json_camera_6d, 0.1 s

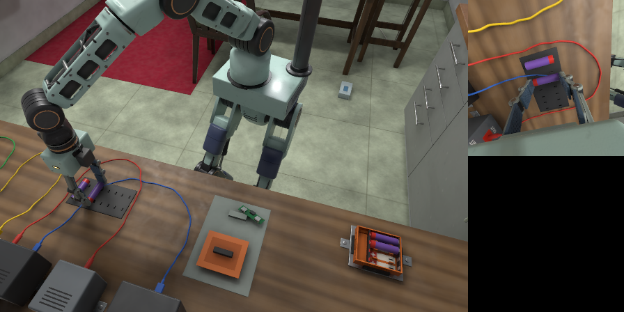R -382 87 823, -1 64 77, 29 -74 61, 64. Base. Camera 1582, 1 -63 -78
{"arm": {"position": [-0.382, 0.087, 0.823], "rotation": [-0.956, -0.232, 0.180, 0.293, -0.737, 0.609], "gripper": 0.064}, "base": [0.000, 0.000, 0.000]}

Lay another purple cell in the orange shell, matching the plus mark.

{"arm": {"position": [-0.382, 0.082, 0.818], "rotation": [-0.956, -0.231, 0.180, 0.293, -0.736, 0.610], "gripper": 0.055}, "base": [0.000, 0.000, 0.000]}
